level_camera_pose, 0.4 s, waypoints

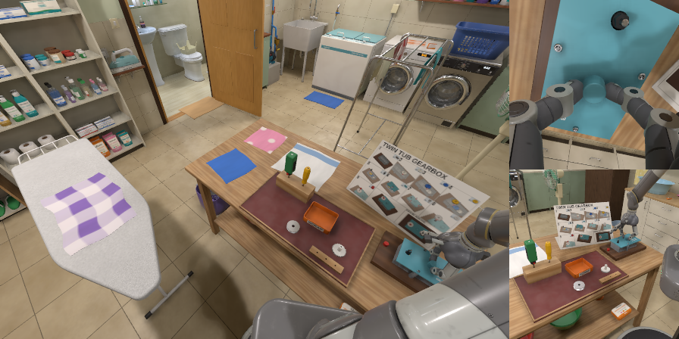R 651 779 284, 3 100 2, 41 -3 91, 20, tips 0 -23 175, 30 114 166, 0 21 177, -30 113 166. Base. Camera 1680, 0 71 70, 100 0 0
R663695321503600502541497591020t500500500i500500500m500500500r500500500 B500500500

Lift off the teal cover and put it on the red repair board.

R662693321506600499540498591005t500528487i500488508m500459478r500488507
